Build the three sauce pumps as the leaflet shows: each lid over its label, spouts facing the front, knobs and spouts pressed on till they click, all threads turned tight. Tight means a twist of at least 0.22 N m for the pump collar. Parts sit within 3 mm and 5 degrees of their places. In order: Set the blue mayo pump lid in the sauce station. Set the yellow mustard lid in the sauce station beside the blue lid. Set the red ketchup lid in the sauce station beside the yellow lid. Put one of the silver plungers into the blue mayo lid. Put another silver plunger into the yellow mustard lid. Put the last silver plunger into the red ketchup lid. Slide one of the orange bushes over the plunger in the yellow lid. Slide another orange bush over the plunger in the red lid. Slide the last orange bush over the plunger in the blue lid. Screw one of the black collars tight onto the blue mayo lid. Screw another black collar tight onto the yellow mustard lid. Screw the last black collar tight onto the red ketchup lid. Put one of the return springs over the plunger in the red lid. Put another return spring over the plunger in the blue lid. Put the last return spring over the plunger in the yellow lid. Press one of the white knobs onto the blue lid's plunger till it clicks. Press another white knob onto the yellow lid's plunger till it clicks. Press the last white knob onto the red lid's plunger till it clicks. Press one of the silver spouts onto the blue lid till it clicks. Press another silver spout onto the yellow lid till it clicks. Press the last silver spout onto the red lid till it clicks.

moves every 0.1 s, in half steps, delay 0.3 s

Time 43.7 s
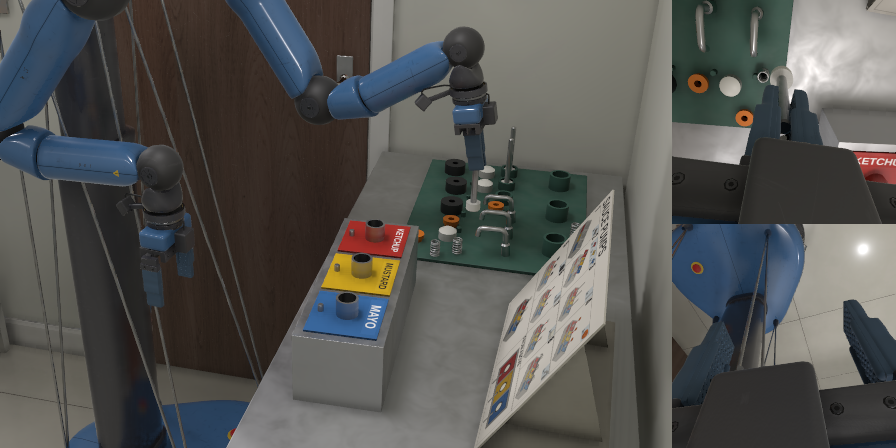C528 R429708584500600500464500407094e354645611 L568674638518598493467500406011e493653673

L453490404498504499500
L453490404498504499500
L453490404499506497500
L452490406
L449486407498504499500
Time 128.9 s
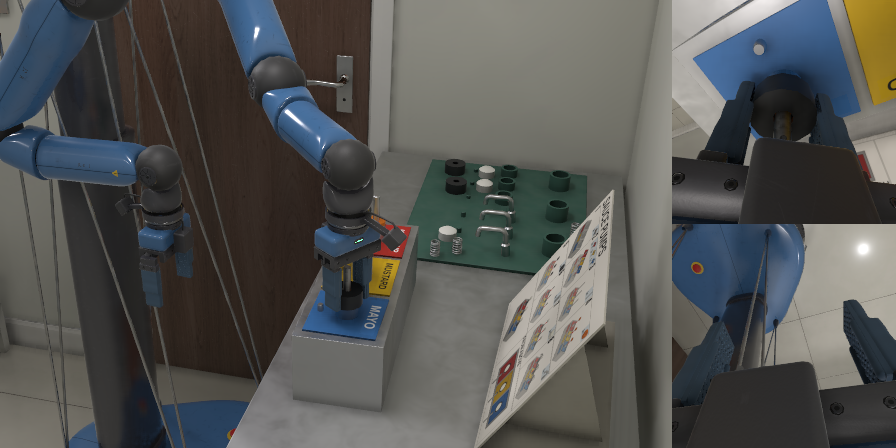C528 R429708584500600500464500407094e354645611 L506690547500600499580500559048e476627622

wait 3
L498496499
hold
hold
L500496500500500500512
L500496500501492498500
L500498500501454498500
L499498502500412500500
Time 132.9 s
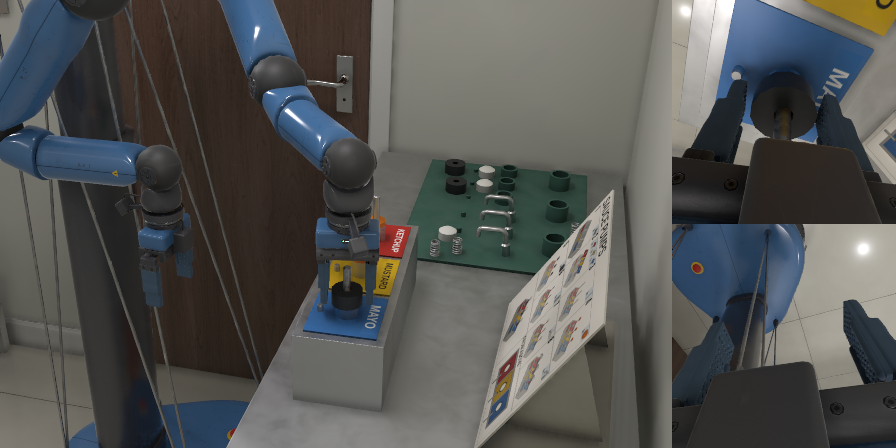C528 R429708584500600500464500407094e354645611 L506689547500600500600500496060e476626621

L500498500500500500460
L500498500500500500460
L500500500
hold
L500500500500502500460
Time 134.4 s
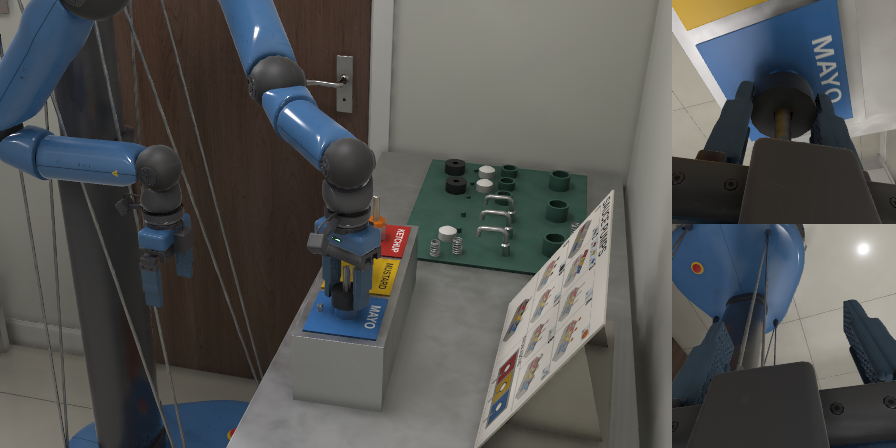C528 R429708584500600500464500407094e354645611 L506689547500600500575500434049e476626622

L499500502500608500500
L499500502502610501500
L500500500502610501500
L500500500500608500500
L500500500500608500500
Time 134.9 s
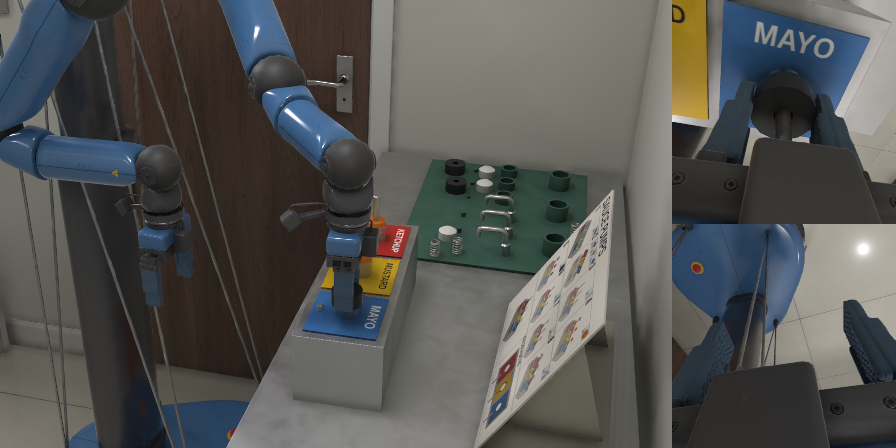C528 R429708584500600500464500407094e354645611 L506690547500600500471500404049e476627622

L500500500503610499500
L500500500501610498500
L500500500500610500500
L500500500501608498500
L500500500501608498500
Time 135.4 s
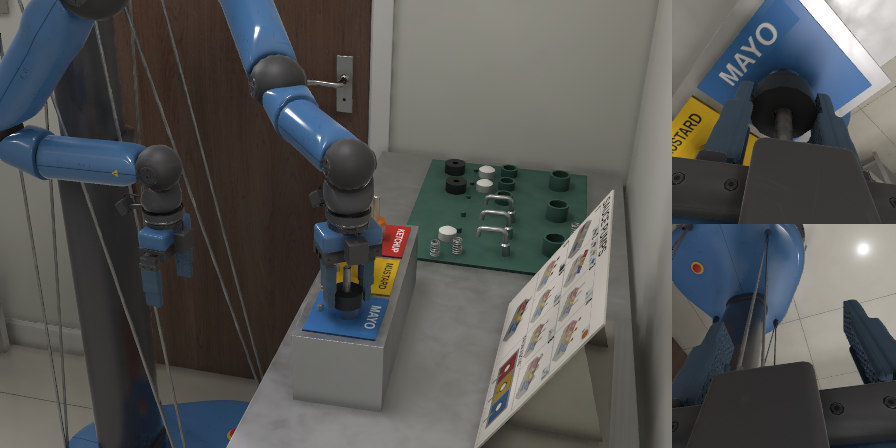C528 R429708584500600500464500407094e354645611 L506690547500600500403500476049e476626621

L500500500501610498500
L500500500501610498500
L500500500501608498500
L498500499500608500500
L498500499500610500500
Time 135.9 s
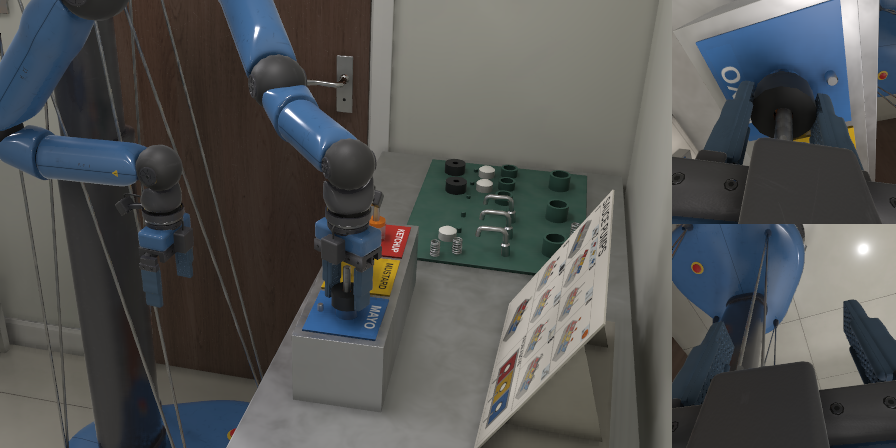C528 R429708584500600500464500407094e354645611 L506690547500600500431500572049e476626621

L500500500498610499500
L500500500498608499500
L500500500500608500500
L500500500500602500500
L500500500498562499500
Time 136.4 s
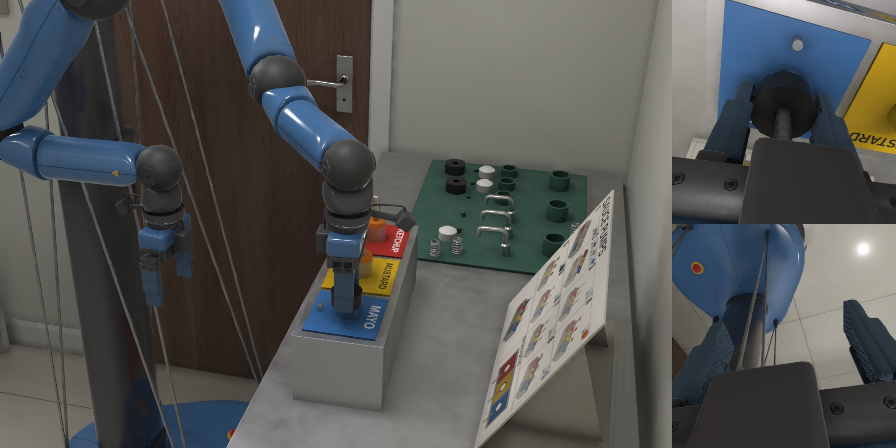C528 R429708584500600500464500407094e354645611 L506690547500600500527500596049e476626621

L500500500500522500500
hold
hold
hold
hold
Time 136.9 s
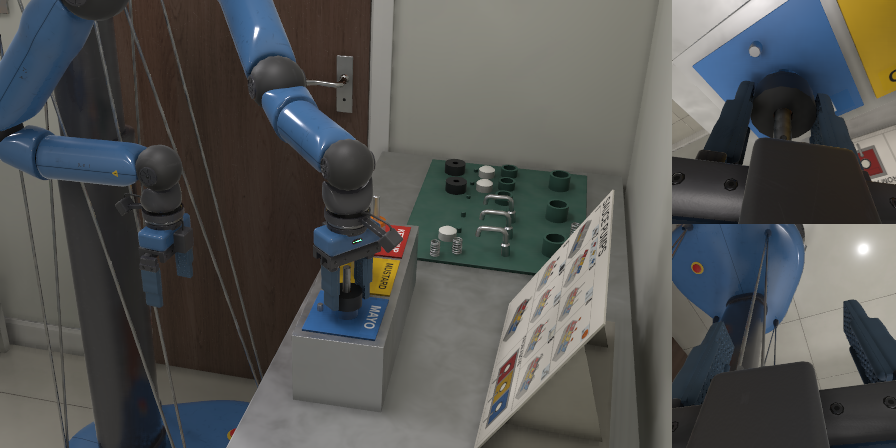C528 R429708584500600500464500407094e354645611 L506690547501600500583500556049e476626621

hold
L500502500
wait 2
L500502500500500500511
L500502500499492502500
L500502500499454502500
L500502500500412500500
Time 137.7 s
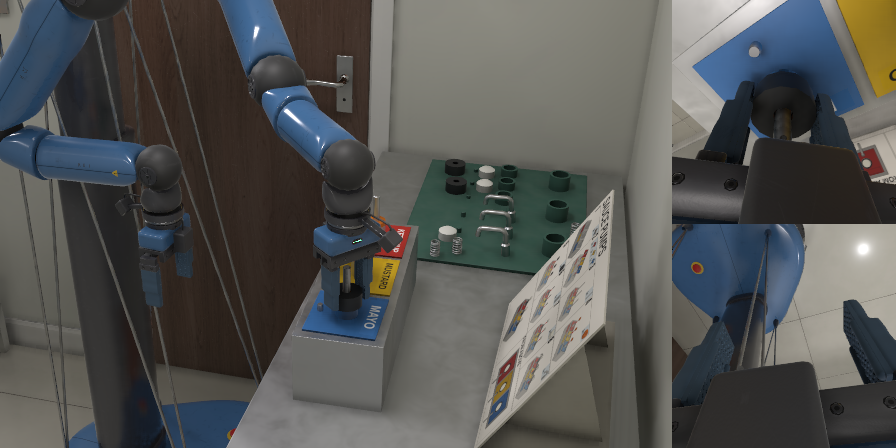C528 R429708584500600500464500407094e354645611 L506690547501600500583500556049e476626621

L500500500500394500500
L498498499498392499500
L500500500498392499500
L499500502500392500500
L500500500499392502500
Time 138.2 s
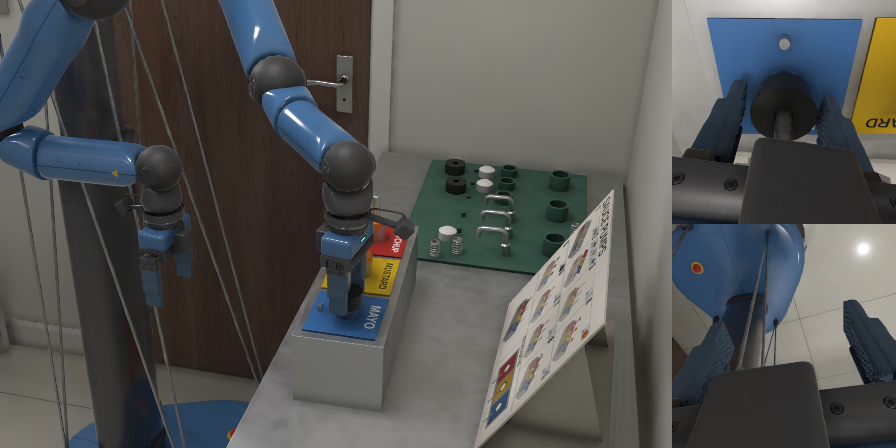C528 R429708584500600500464500407094e354645611 L506690547500600500531500595060e476626621

L500500500499392502500
L500500500500392500500
L500500500502392501500
L499500502500392500500
L500498500500392500500
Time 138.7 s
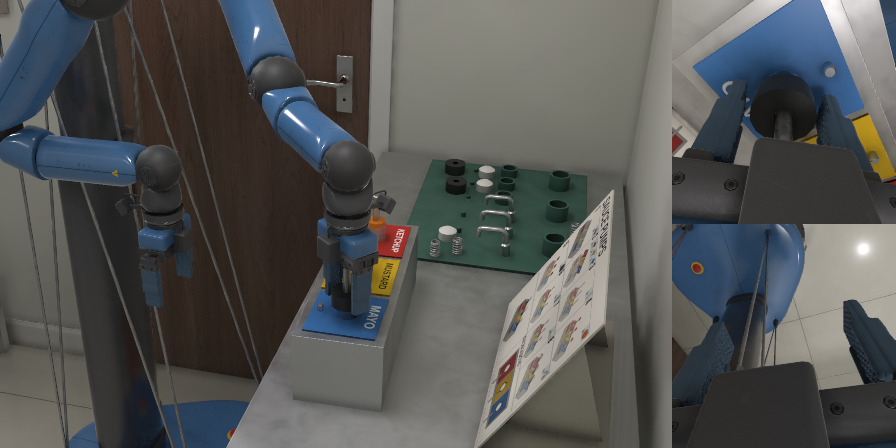C528 R429708584500600500464500407094e354645611 L506690547500600500434501575060e476627622

L500500500500392500500
L500498500500390500500
L499500502499392502500
L500500500499392502500
L500500500500392500500
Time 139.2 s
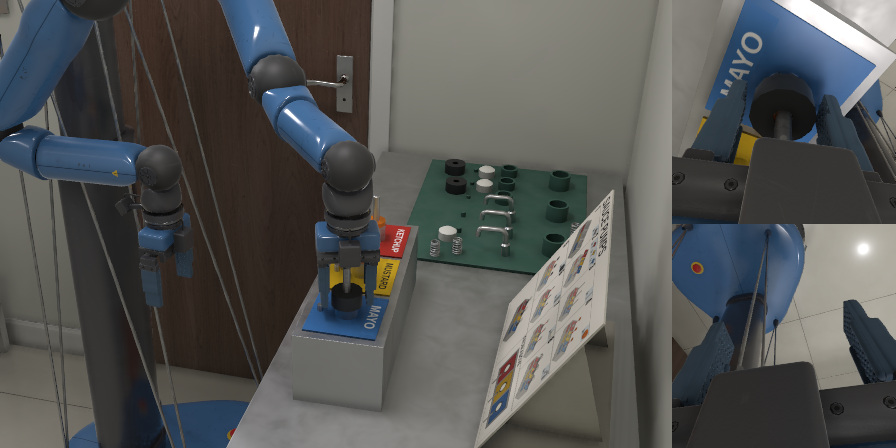C528 R429708584500600500464500407094e354645611 L506691547500600500402500482060e476626621

L500500500500392500500
L500500500500392500500
L500500500500392500500
L500500500500392500500
L500500500500392500500
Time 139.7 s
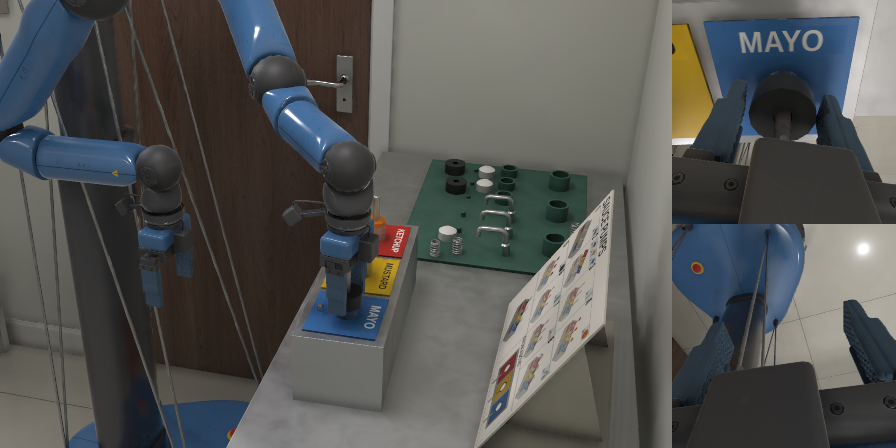C528 R429708584500600500464500407094e354645611 L505691547500600500465500406060e476626621

L500498500500392500500
L500498500500392500500
L500500500500392500500
L500500500498392499500
L500500500498390499500
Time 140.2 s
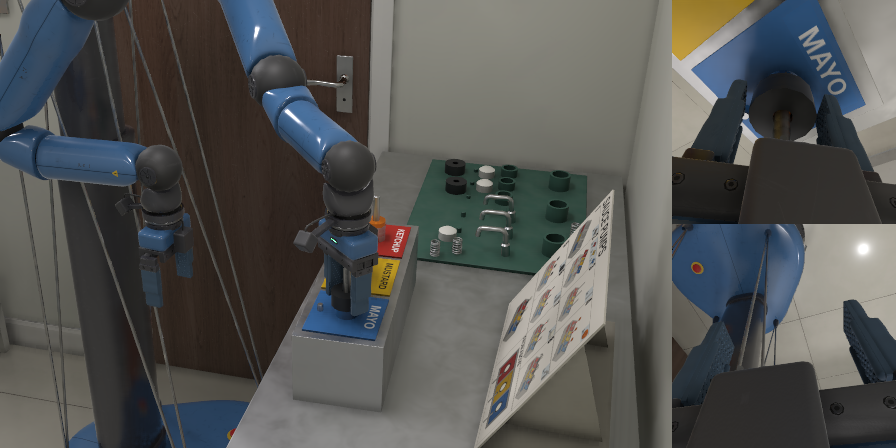C528 R429708584500600500464500407094e354645611 L506691547500600500563500422060e476626621

L499500502500398500500
L499500502500438500500
L500500500500480500500
hold
L500498500500500500460
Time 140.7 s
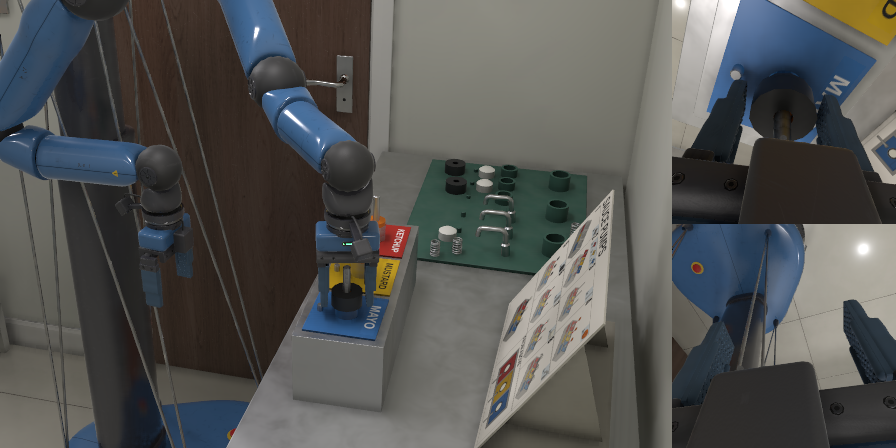C528 R429708584500600500464500407094e354645611 L506691547500600499600500508060e476627622

L500500500500500500460
L500500500500500500460
hold
hold
L500500500500500500460
L500500500500508500490
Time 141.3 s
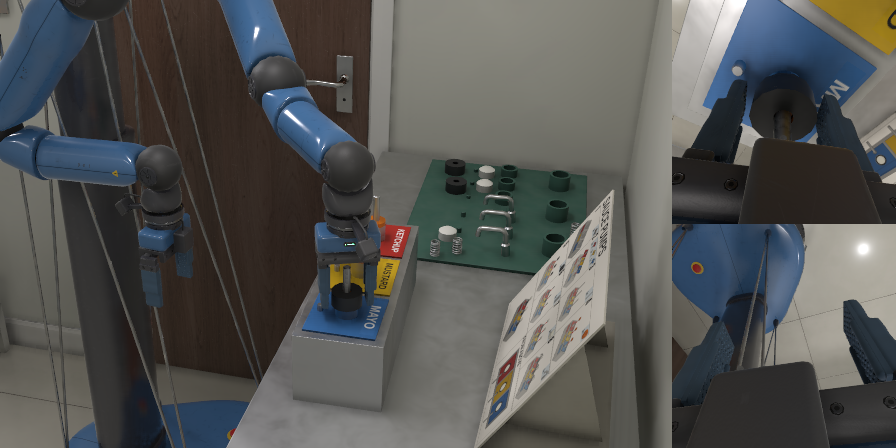C528 R429708584500600500464500407094e354645611 L506691547500600499599500512057e476627622

L500500500500544500490
L500500500500582500490
L500500500500600500500
L500500500500602500500
L500500500500602500500
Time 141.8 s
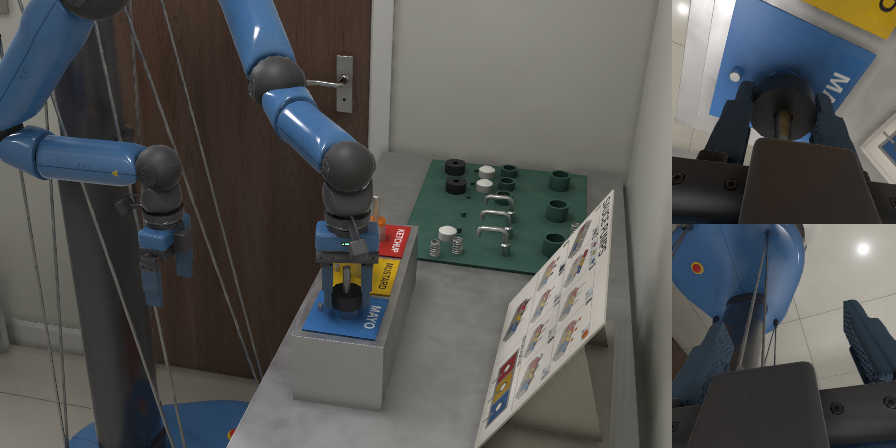C528 R429708584500600500464500407094e354645611 L506691547500600499599500489048e476627622

L500500500500602500500
L500500500500604500500
L500500500500604500500
L500500500500602500500
L500500500500602500500
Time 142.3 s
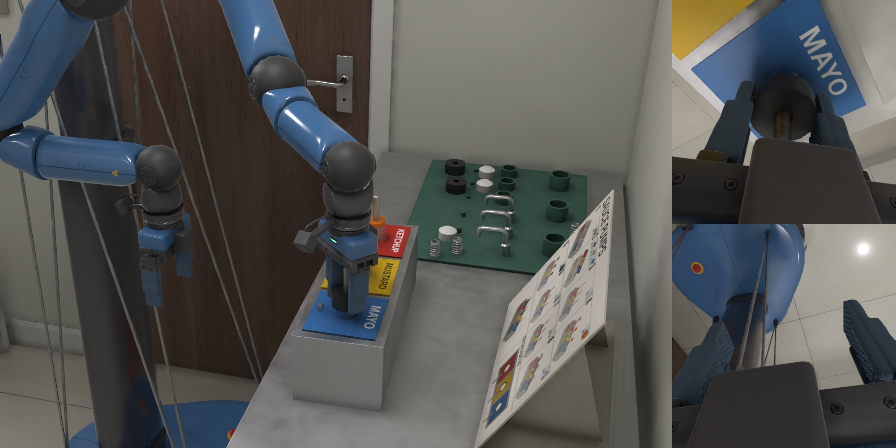C528 R429708584500600500464500407094e354645611 L505691547500600499546500411048e476626622

L500500500500602500500
L500500500500602500500
L500500500500604500500
L500500500500604500500
L501500498498602499500
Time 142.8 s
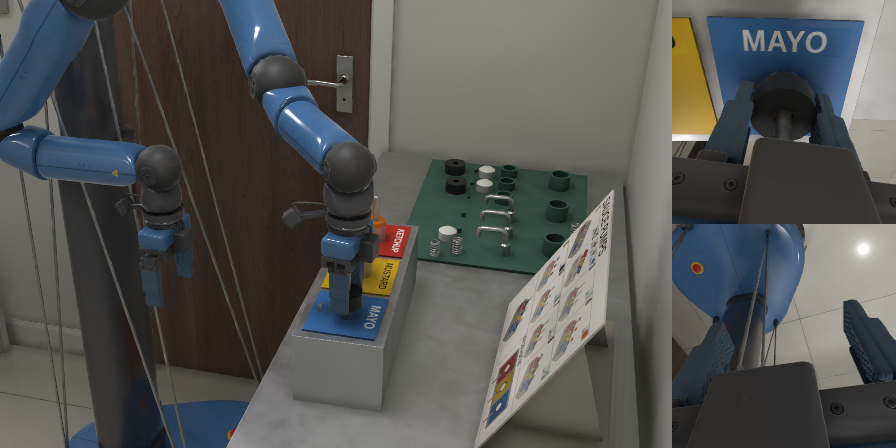C528 R429708584500600500464500407094e354645611 L505691547499600500452500412048e476626621

L501500498498602499500
L501500498498602499500
L501500498498602499500
L501500498498604499500
L498500499498596499500
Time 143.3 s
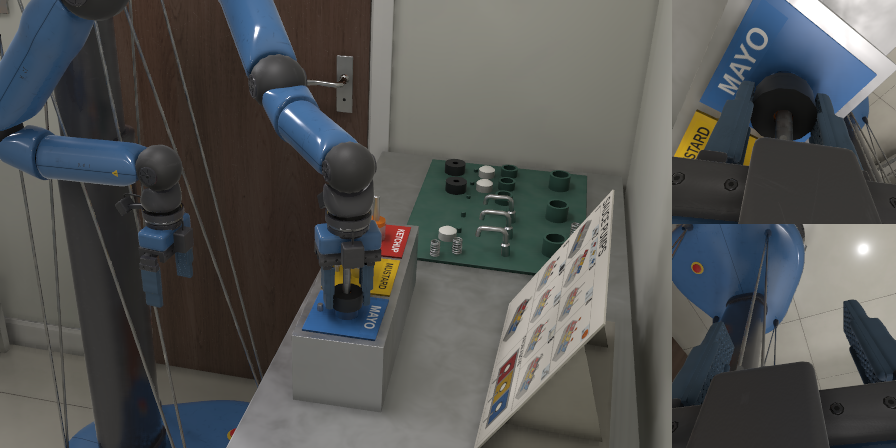C528 R429708584500600500464500407094e354645611 L506691547500600500400500491048e476626621

L500500500500564500500
L500500500500530500490
L500500500500510500490
L500500500500506500490
hold
